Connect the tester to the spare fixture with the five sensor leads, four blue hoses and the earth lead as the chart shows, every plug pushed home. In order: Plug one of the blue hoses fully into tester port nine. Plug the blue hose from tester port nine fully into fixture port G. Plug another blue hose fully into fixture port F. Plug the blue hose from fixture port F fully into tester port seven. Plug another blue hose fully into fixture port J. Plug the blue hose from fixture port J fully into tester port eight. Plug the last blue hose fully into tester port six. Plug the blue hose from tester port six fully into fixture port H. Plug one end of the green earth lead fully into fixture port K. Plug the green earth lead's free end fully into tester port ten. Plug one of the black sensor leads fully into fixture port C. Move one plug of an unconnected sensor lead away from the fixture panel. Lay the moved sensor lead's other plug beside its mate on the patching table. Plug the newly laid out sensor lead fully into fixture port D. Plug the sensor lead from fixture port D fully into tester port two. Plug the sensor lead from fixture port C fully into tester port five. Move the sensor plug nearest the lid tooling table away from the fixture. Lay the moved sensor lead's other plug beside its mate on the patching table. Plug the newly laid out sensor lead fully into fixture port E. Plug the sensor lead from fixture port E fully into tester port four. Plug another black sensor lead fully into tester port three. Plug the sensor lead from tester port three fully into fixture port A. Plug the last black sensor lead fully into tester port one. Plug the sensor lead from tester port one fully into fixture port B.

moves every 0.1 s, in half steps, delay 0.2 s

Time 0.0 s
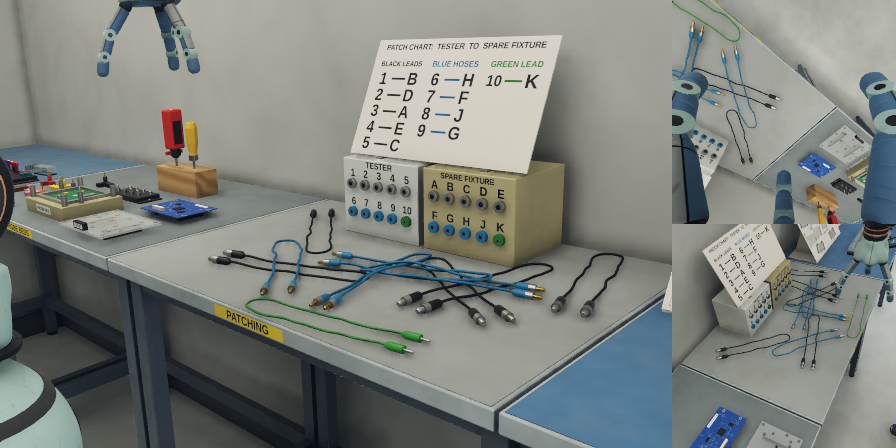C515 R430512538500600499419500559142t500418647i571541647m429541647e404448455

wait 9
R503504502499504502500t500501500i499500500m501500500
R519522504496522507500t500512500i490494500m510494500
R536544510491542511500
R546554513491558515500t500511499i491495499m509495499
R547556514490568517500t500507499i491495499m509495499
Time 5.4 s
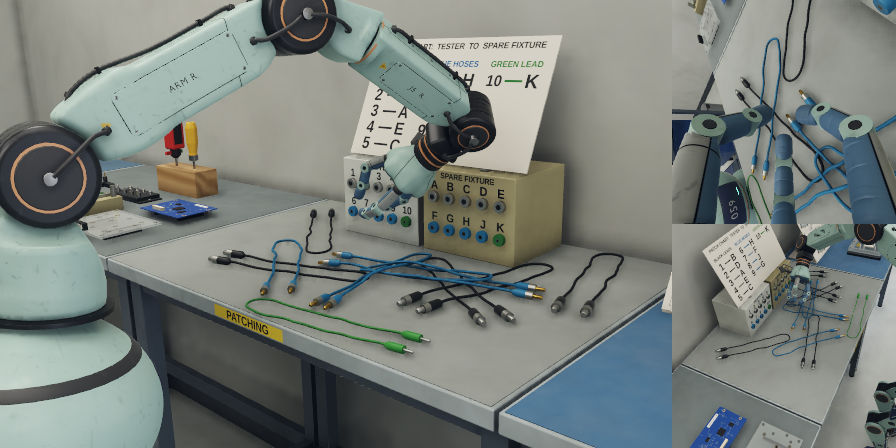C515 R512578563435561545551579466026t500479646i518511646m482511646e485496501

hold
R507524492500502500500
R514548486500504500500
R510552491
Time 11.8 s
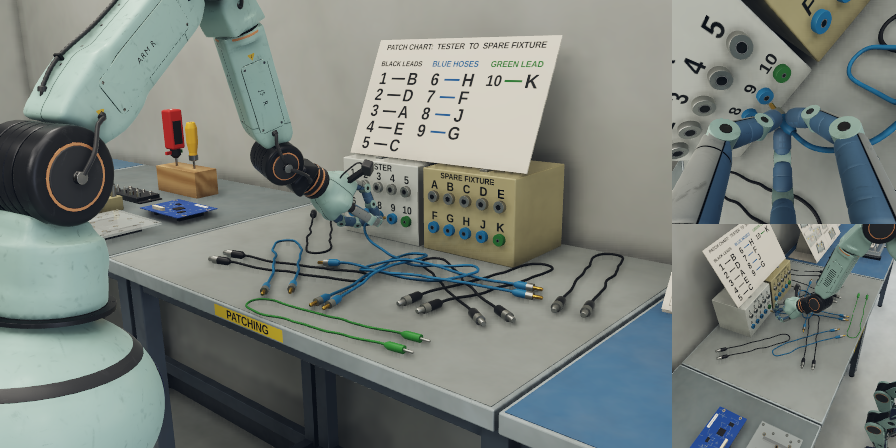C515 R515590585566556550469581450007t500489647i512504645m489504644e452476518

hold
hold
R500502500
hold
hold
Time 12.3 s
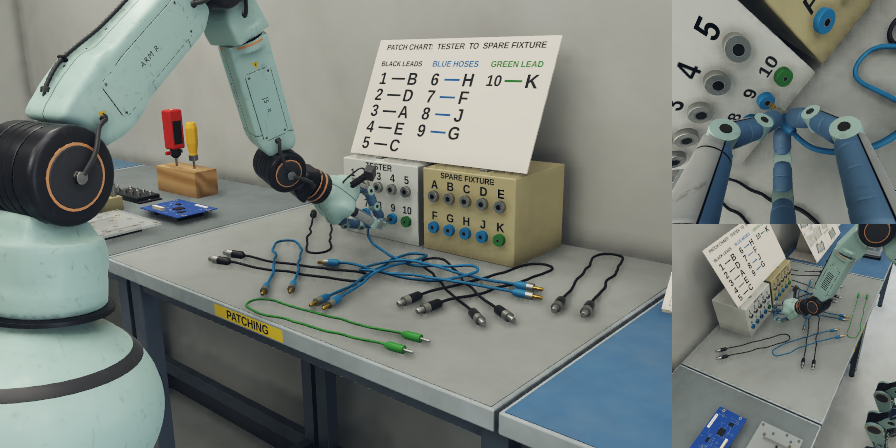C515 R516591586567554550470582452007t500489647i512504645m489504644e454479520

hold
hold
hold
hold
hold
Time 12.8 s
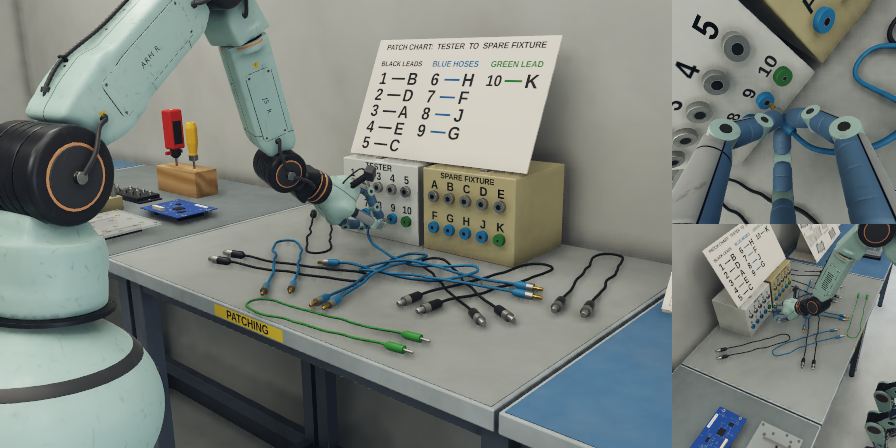C515 R516591586567554550470582452007t500489647i512504645m489504644e454479520

R502498507502506501500
R501496513503512499500
R499500513
R502504507
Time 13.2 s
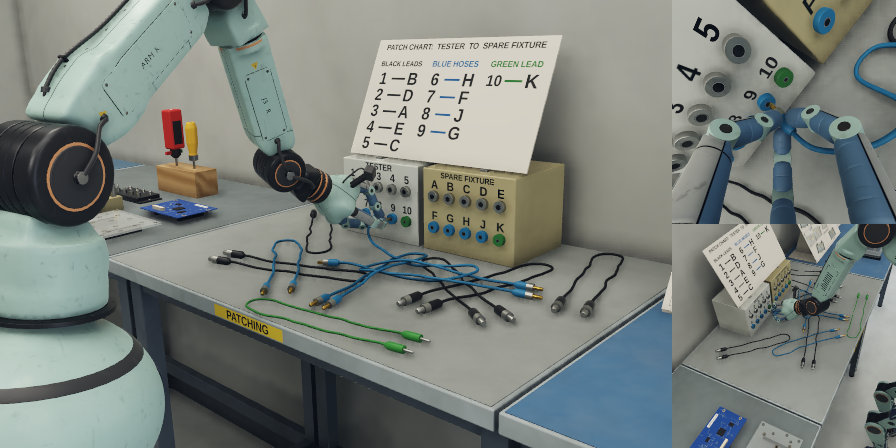C515 R516591587569554549468582453007t500489647i512504645m489504644e454480521

R502506505
R502506505
R502504505
R503500503
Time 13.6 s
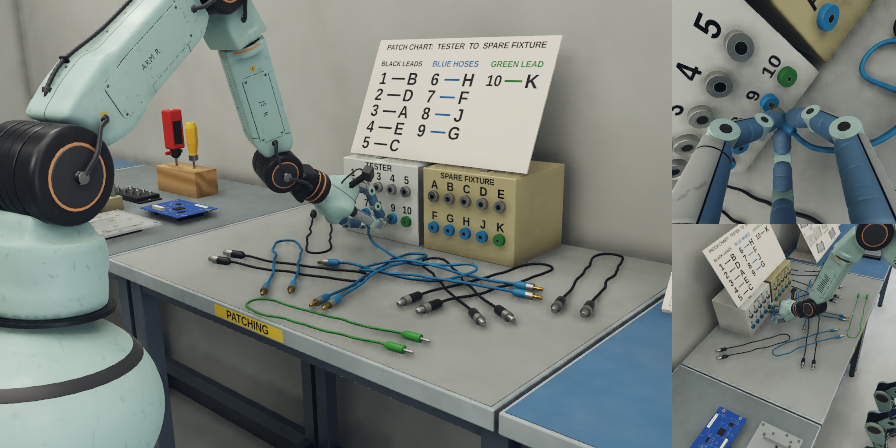C515 R516592588570554547468583454007t500489647i512504645m489504644e453481523

R503498503
R503498503
hold
hold
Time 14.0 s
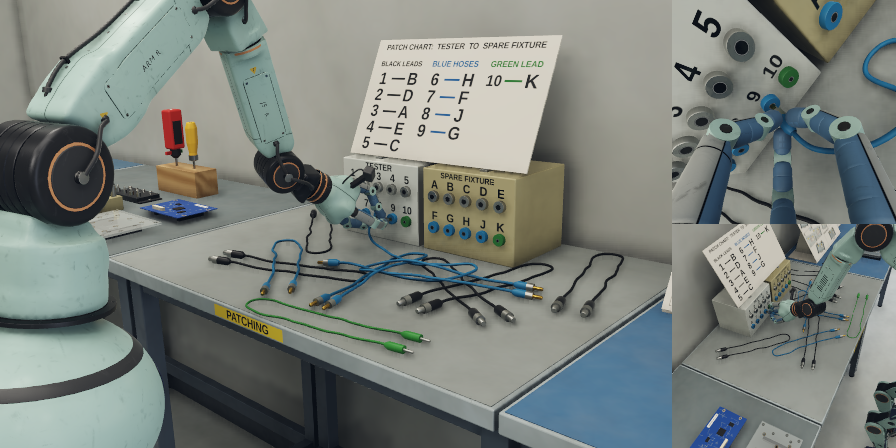C515 R517592589570554547468583454007t500490647i512504645m489504644e453482523

R508500507
R513498511
R512498509
hold
hold
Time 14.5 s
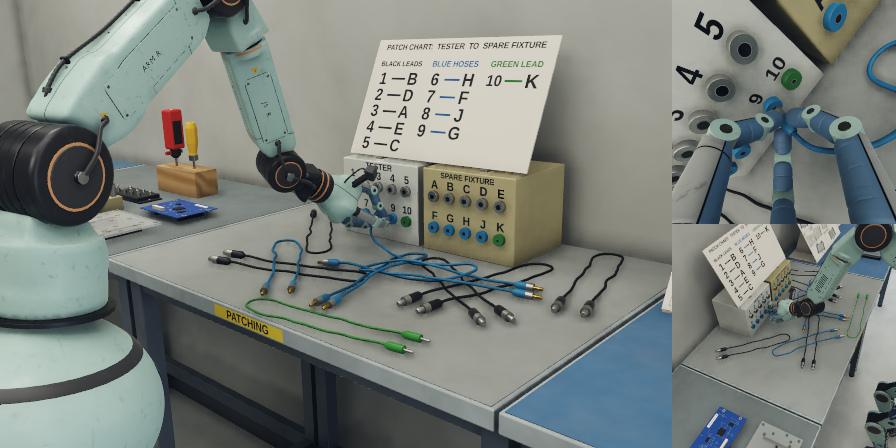C515 R518592590570554547468583454007t500490646i512504645m489505644e454482523

R501500503t500498500i489497495m510497495
R500500500t500499500i495499498m504499498
R499500497497500501500i501500500m499500500
R495500496497496503500t500498500i502502500m498502500
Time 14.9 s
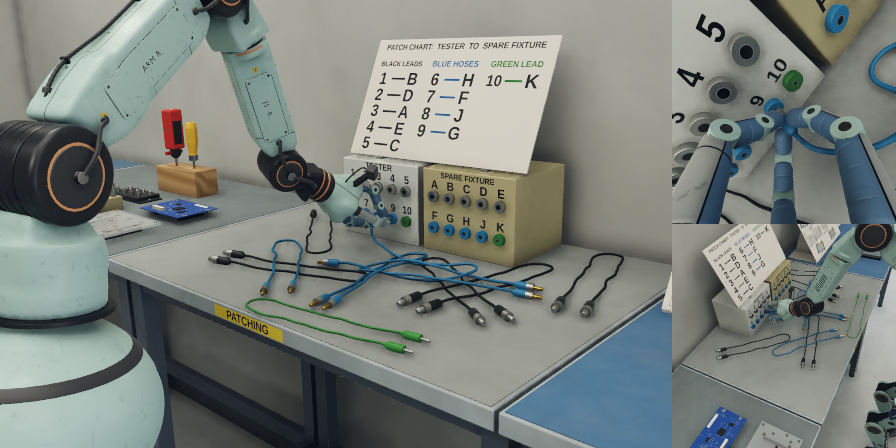C515 R518592590570554547468583454007t500490646i512504645m489505644e454482523

R492502493496494505500t500496500i504503500m497503500
R491502490495492507500t500496500
R494502493t500494500
R497500497497498501500i500501501m499501501
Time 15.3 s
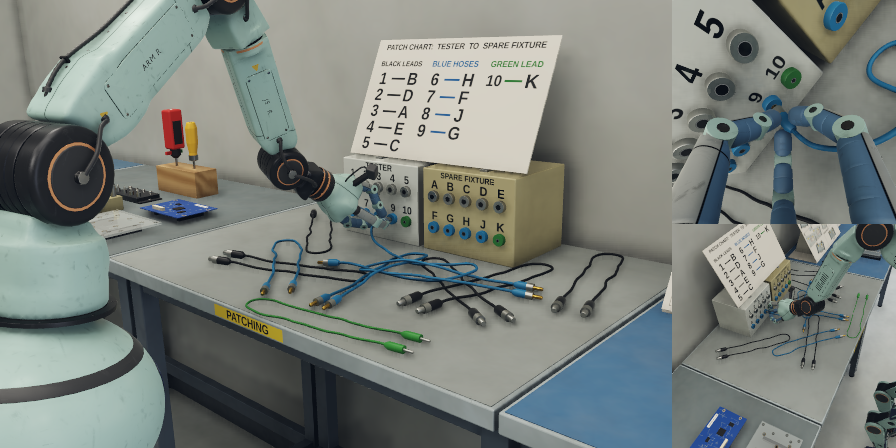C515 R517592589568556548467581452012t500487646i514506645m487507644e453481522

Ri500502501
Rm499501502
Rt500505500i489495499m509495500
Ri481490488m518490489
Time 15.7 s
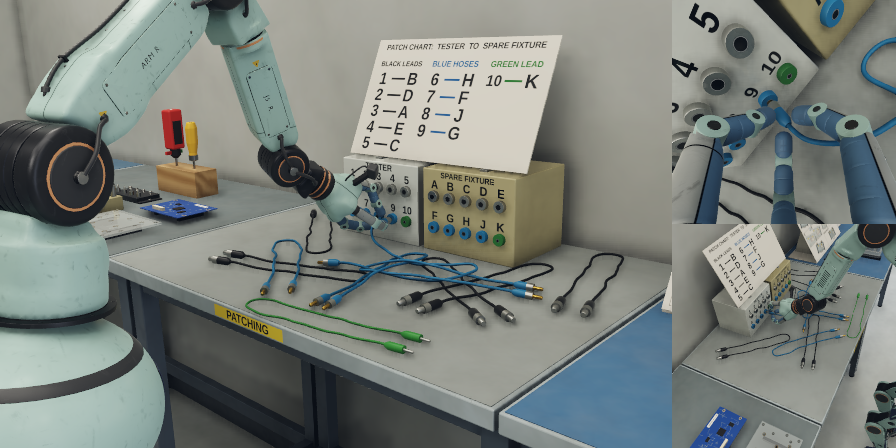C515 R516592588566558548467579449020t500482646i516508646m485508645e453480521

Ri481490488m519490488
Ri482490487m518490487
Ri481493487m519493487
Rt500502500i480495486m520494486
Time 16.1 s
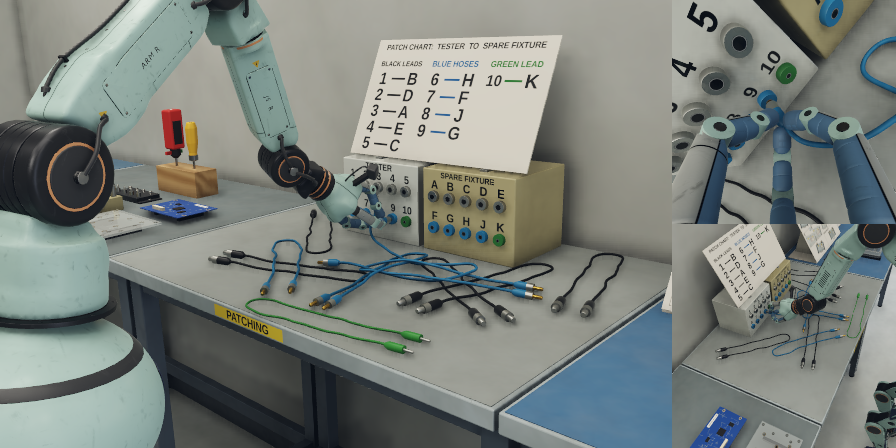C515 R516592588566558548467579449005t500486647i509503643m491503643e454480521

Rt500503500i481495487m519495487
Rt500504500
Rt500504499
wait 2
R506500507
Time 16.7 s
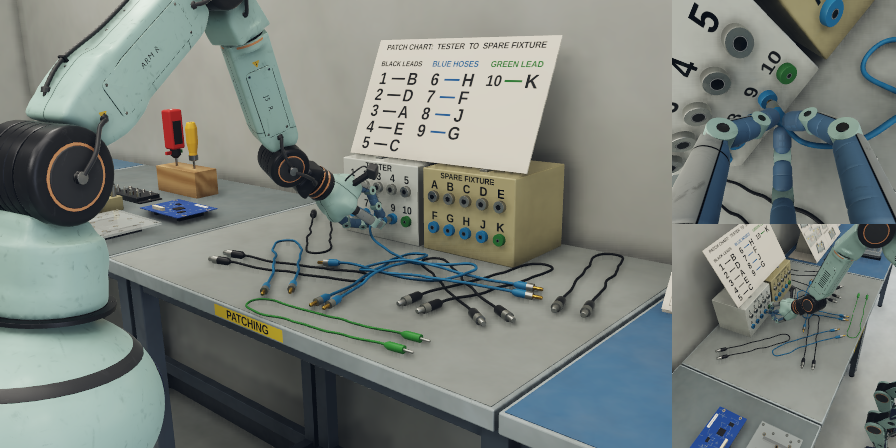C515 R516592588566558548467579449004t500487647i508503643m492503643e454480521

R509500510
R512498513
R518500515t500498499
R519500518t500496500i481492487
R519500518t500495500
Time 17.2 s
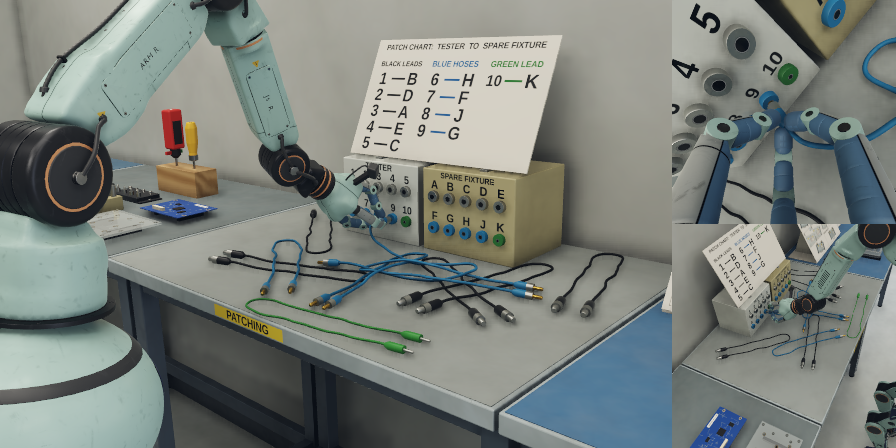C515 R517592589565559548466579449004t500488647i509504642m492504643e454480521

hold
Rt500501500
hold
hold
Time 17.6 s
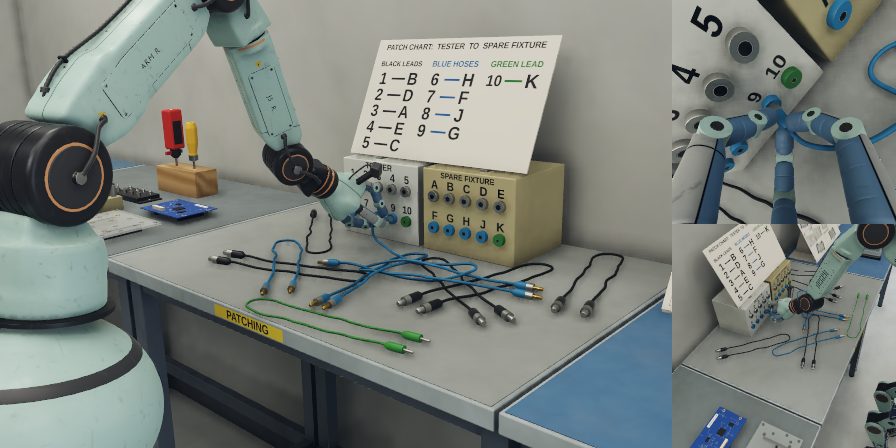C515 R518592590565559548466579449008t500484646i509505642m492505642e454481521

Rt500499500i485493491m515494491
R508500507t500493500i512507505m487507505
R503502503i514508506m485508506
R498504499i515508506m484508506
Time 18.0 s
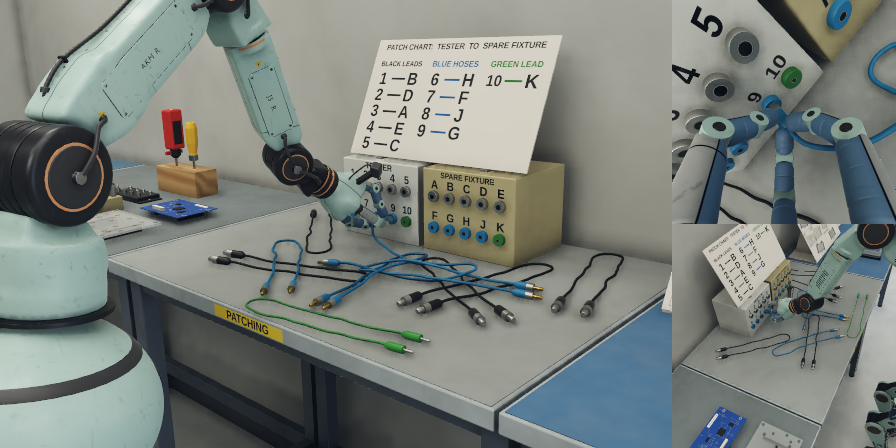C515 R518592590565559548466579449007t500485646i509505642m492505642e454481521

R492504493i507503502m493503502
R489496489i499499499m501499499
R485490488i496498499m504498499
R474478479
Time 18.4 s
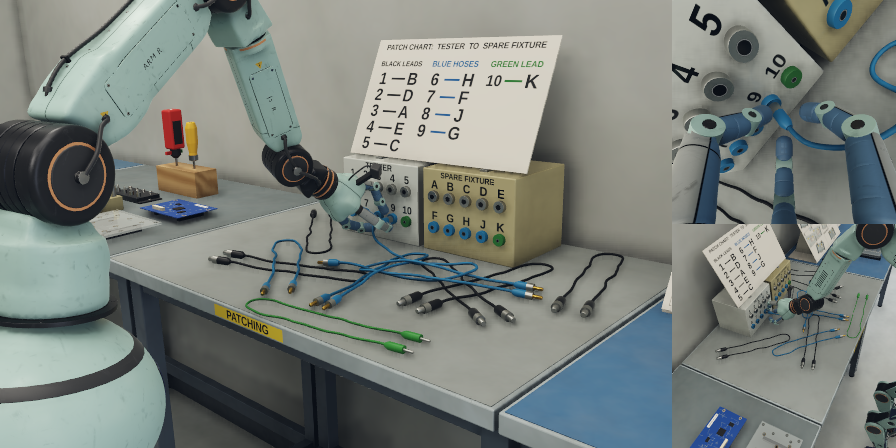C515 R518592590566558548467579449033t500479646i523513648m477513648e454480521

R465466469495496502500
R468464460477478510500
R479466455459460516500
R489472457458452520500
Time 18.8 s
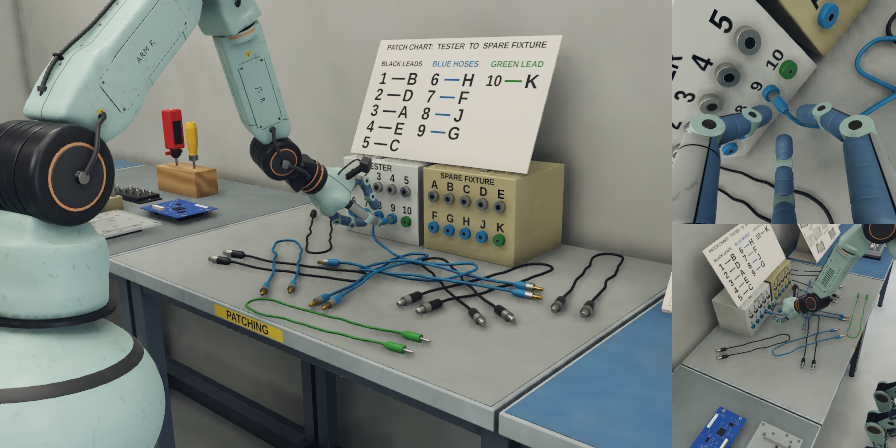C515 R512588585565559548467578448028t500479646i519511647m481511647e451474518

R496480460460450521500
R503486465469454520500
R504490474478458517500
R504492478485460516500
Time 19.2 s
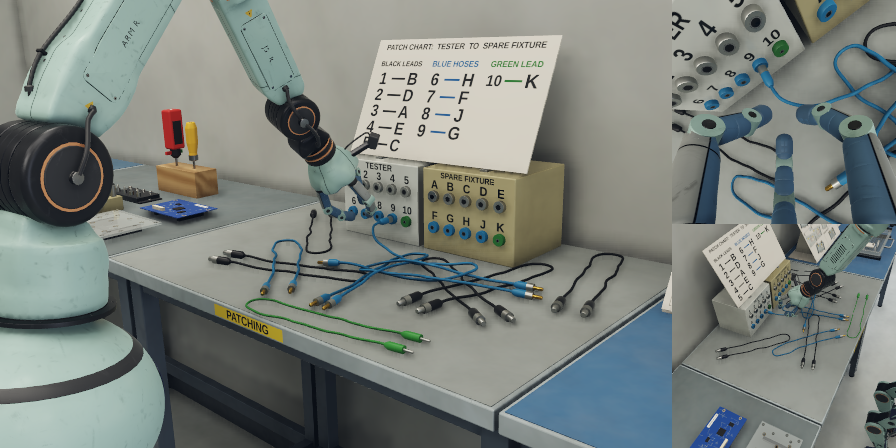C515 R508582576540580545481555419027t500478646i519511647m481511647e449464505

R506492474486456518500
R510492469489444522500
R513494466492436525500
R514496465500434528500
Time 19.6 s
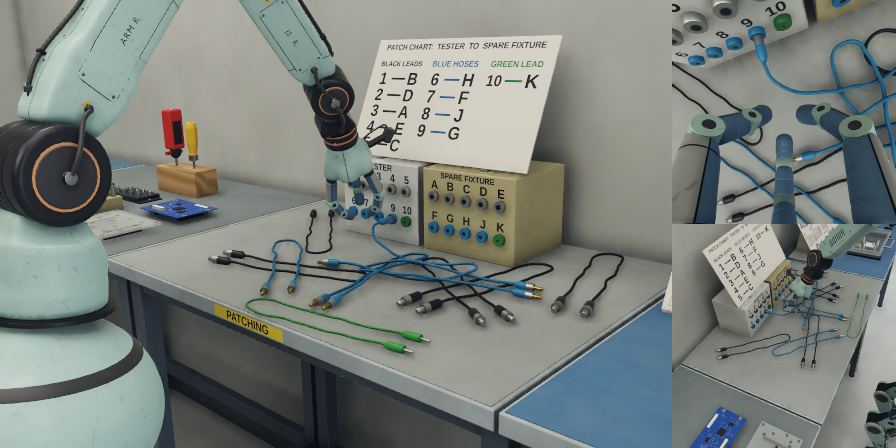C515 R508580570515590542503542409027t500478646i519511647m481511647e453464500

R516500465506434528500
R518504466515436527500
R518508466521436528500
R520512465528436528500
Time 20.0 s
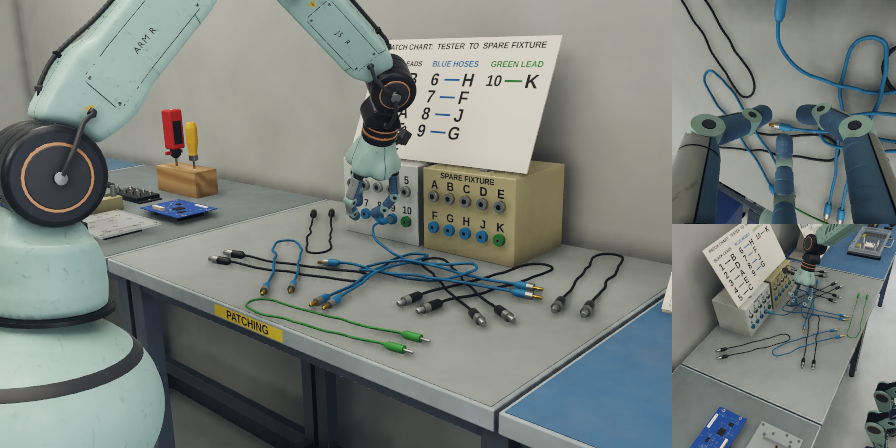C515 R510579562477589539538545419027t500478646i519511647m481511647e465471499

R517520468530440527500
R506534474534442528500
R494542487527456524500
R486544499514478514500
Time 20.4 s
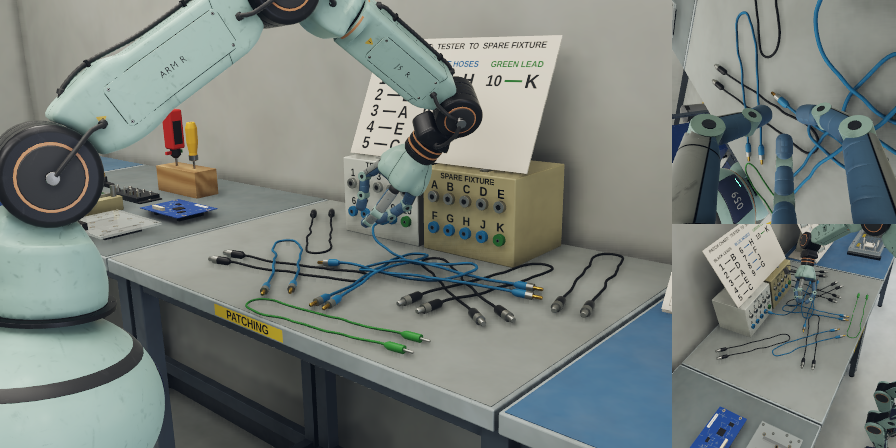C515 R512581555442573536557568454027t500478646i519511647m481511647e482489499

R483532504
R490516503
hold
hold
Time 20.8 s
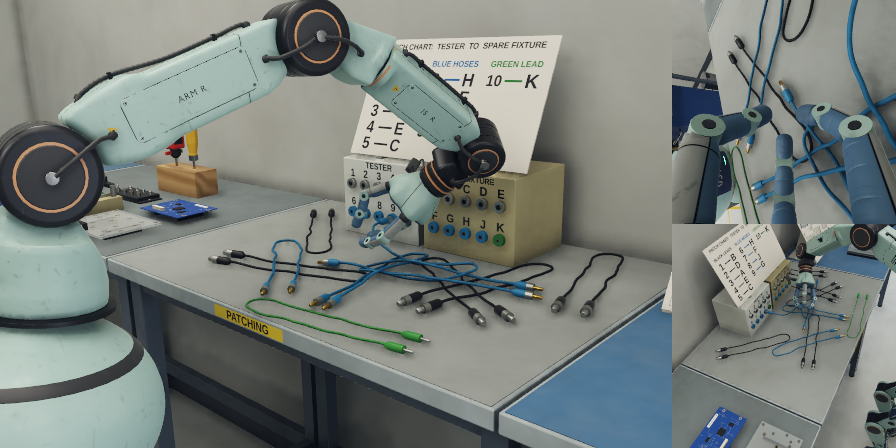C515 R510589554428561531556579475027t500478646i519511647m481511647e489503502

hold
R479508509500510500500t500501500i497498499m503498499
R457518516500520500500t500507497i489494495m511493495
R449524516501524498500t500503499i495497498m505497498
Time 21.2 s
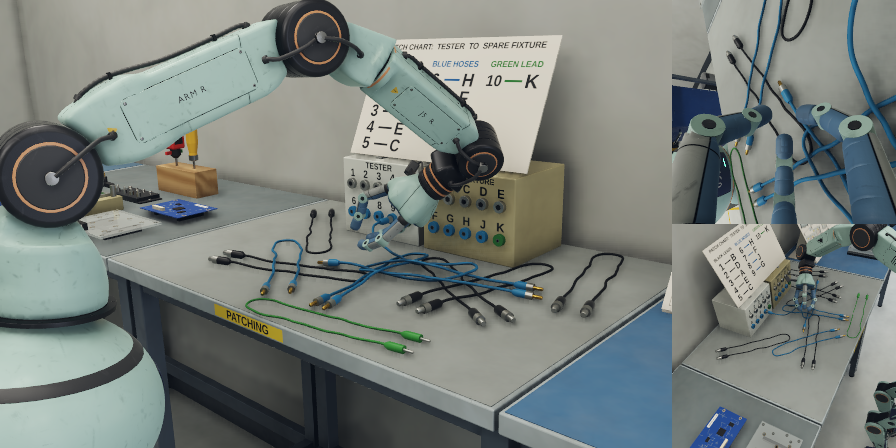C515 R509589554428561532556579475027t500478646i519511647m481511647e489504502

R449528516500522500500t500509497i489493495m511493495
R460530514500516500500t500498502i505503503m495503503
R475532510500508500500t500497502i506503503m494503503
R487534506500504500500
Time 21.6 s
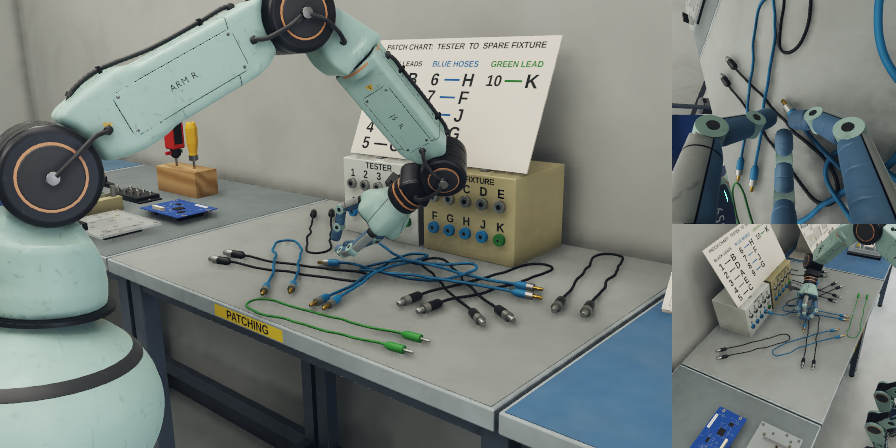C515 R498595558434561544551579466008t500485644i509506643m491505643e484496502

R495532502
R500520500
Rm499505501
Ri501504501m498508502
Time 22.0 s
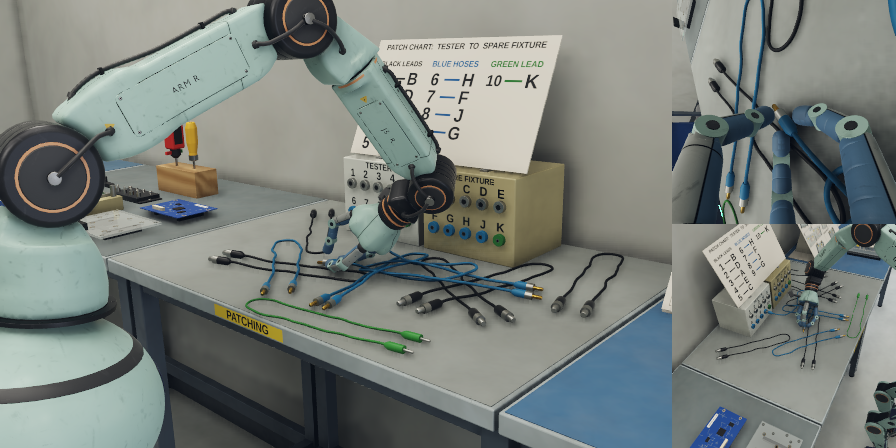C515 R496601559435561546550579465019t500481646i516507646m484504645e485497504

Rm498509502
R497504501i501505501m498510503
R497490501i501506501m497512503
R497478503i501506501m497512503
R490480509i500502501m496510503
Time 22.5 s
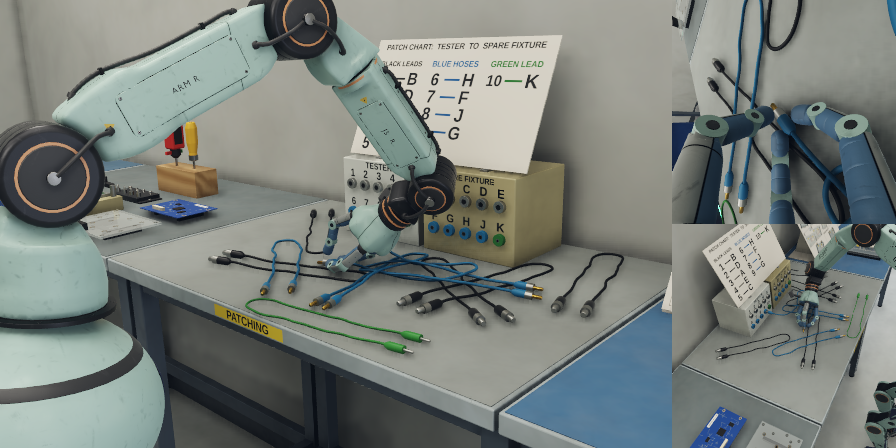C515 R496601559436561546550579464020t500481647i517508646m485505645e485498504

R482492514i500499500m498503501
R485510511i500498500m500496499
R497522503m502494499
R506518496
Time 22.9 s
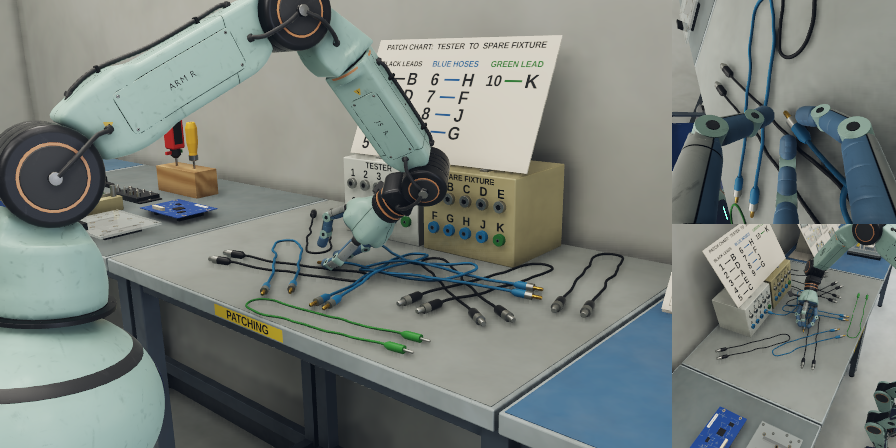C515 R493599561435561545550579465026t500481647i517511647m482515648e483495504

R511506494m501500500
R514502491m500504501
R515502489m500505501
R509498493m500506501
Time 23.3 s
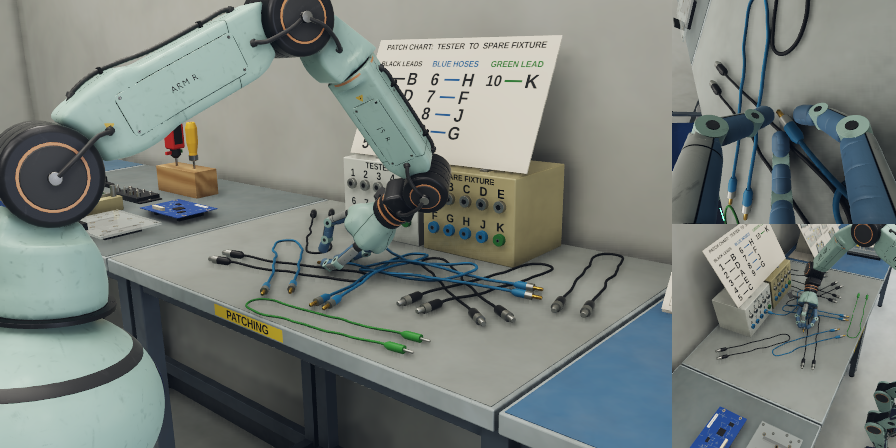C515 R494601560435561545550579464021t500481647i517509647m483506646e484497505

Rm500507501
R500504500i500501500m499507501
R500512500m499507501
R502512501
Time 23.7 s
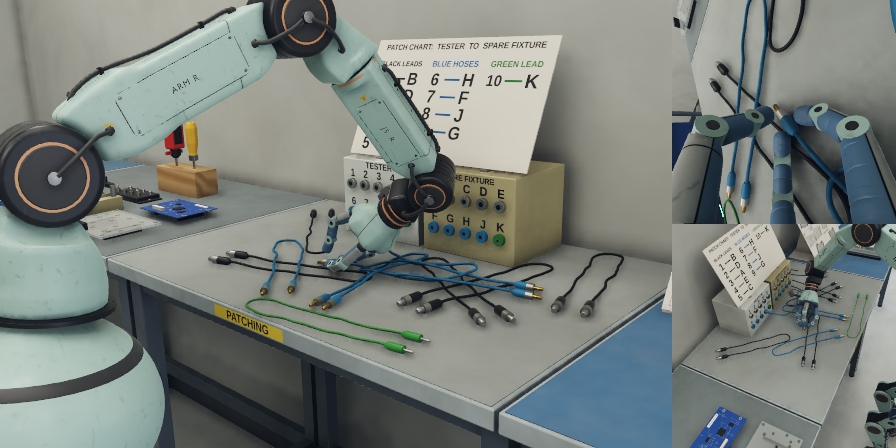C515 R495601559435561546550579464021t500481647i517510647m484507646e484497504

Rm498510502
Rm499512503
Ri500504501m498513503
Rt500508500i500503501m511499500
Ri494499501m519494490
Rt500506500i482492491m520493489
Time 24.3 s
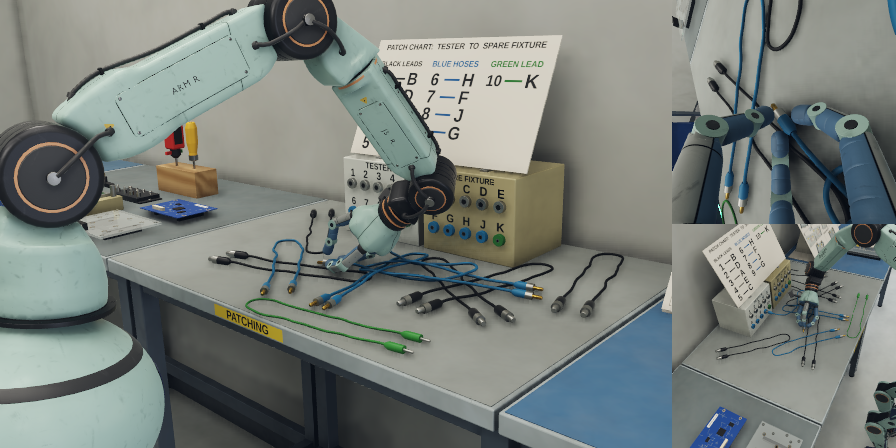C515 R496601559435561546550579464020t500481647i517507646m484505645e485498504

Rm519493487
Rt500502500m520495486
Rt500503499m521499486
Rt500505498
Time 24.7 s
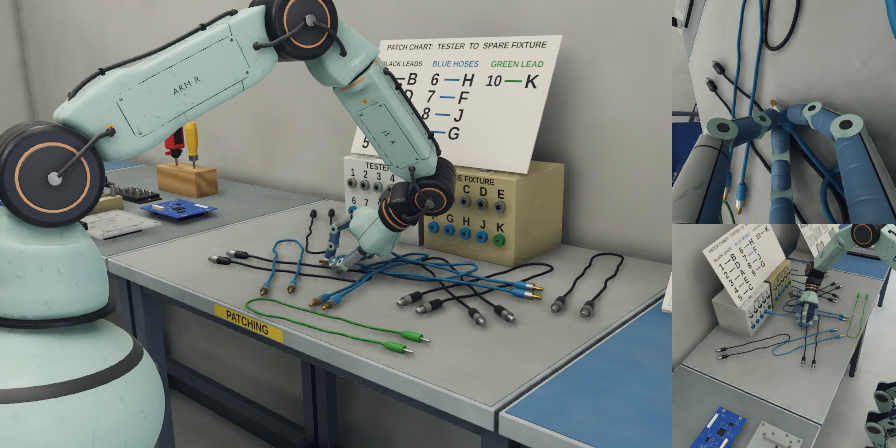C515 R496602559436561546550579465008t500487647i515503646m493499641e485498504

Rt500506497
Rt500507497
Rt500507496i482496491
hold
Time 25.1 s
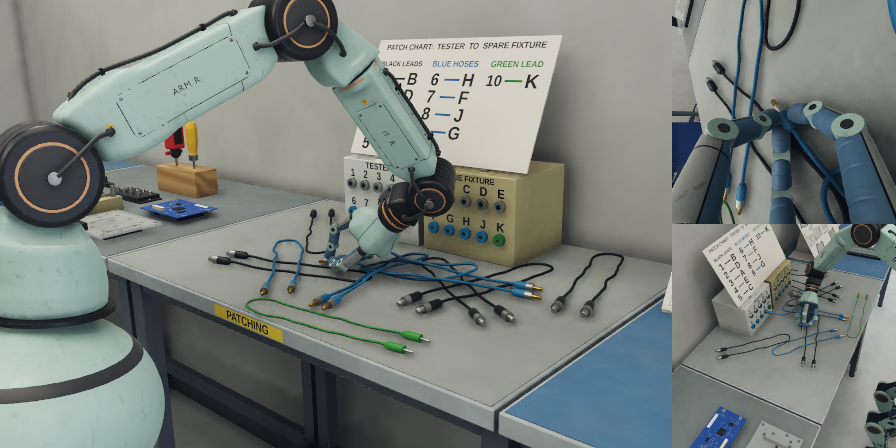C515 R496602559436561546550579465007t500488647i516503646m494500641e485498504

hold
R500494500t500499500i489498495m511497493
R500488500t500500501i499500500m501500500
R500488500t500498500i501500500m498501500
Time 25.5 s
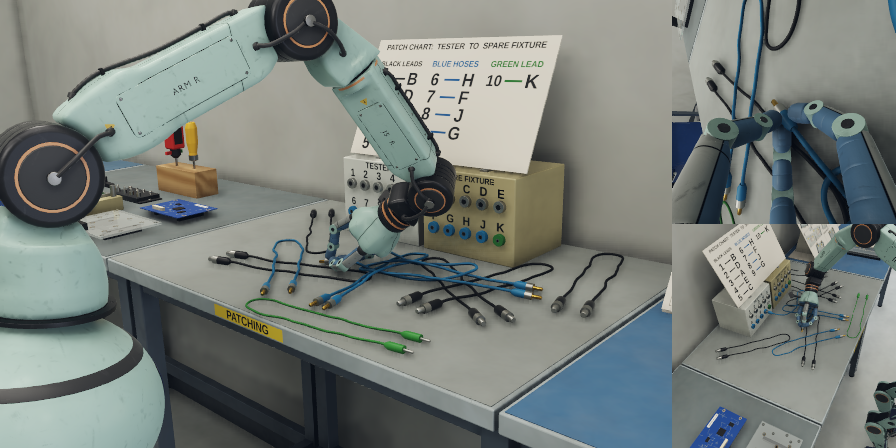C515 R496602559436561546550579465006t500489646i517503646m495501641e485498504

R500492500t500496500i503501500m496502500
Rt500495500i503502499m496503500
hold
R500506500t500496500i500502500m497503502
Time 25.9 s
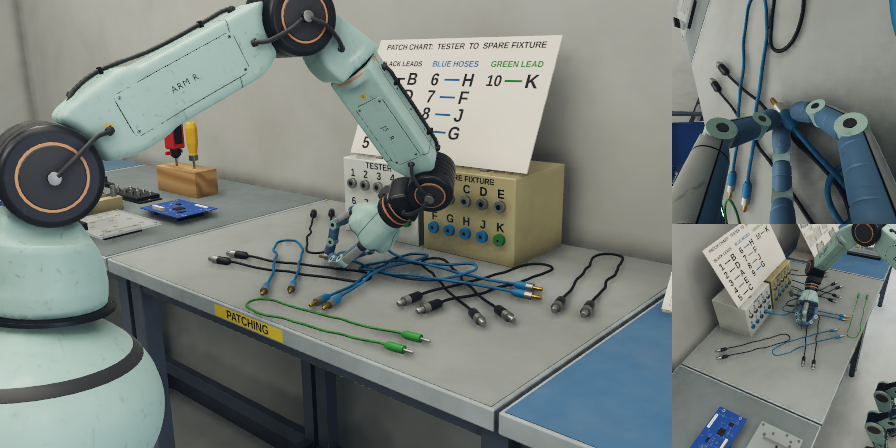C515 R496600559436561546550579465011t500487646i519505646m493501641e484497504

R500512500t500497500i497502501m496504504
R500514500i497503501m495505504
R500514500m495504503
Rm495505503
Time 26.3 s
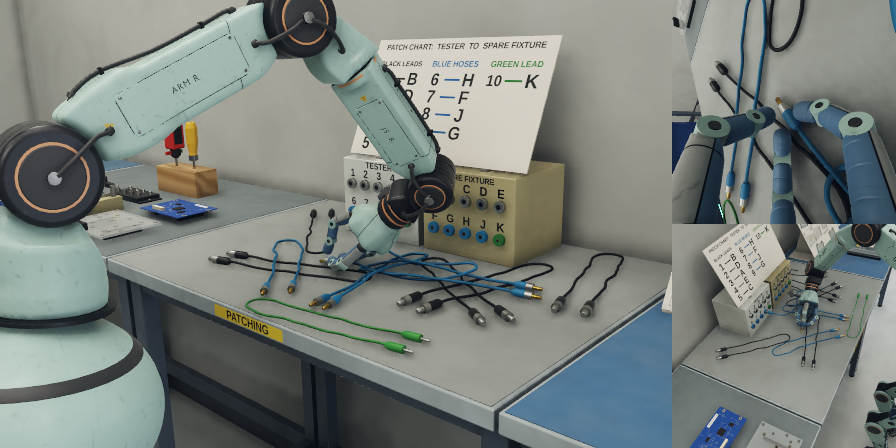C515 R496601559435561545550579465018t500481646i520507646m489505643e485497504

Rm495508504
R497508501m494510505
Ri499506501m493511505
Rt500508500i498505501m510499499
Ri487498499m518494490
